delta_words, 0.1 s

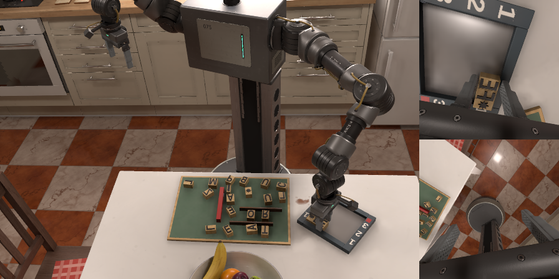R -407 808 1383, 0 100 0, -66 0 75, 110. L 259 1215 905, 0 100 0, -69 0 -72, 41. Camera 1999, -7 66 74, 99 10 0

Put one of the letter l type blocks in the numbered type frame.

R right 0 L left 1 up 16 away 2 cw 2
